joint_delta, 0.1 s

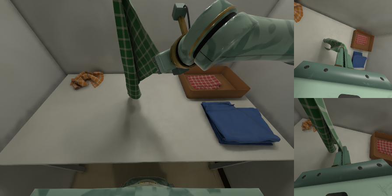R joints 111 34 -82 131 89 -104 99, 478 -55 370, 76 23 -61, 43 -88 20, 2. L joints 135 17 -80 57 142 -116 91, 568 83 580, 43 -28 -86, 1 -95 31, 2. Torso joints 320. Base. Head 0 49. Camera 151 0 553, 66 0 -75, 0 -100 0

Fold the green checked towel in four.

R533504503504562484492498 L485511524516492486417503 B500500500
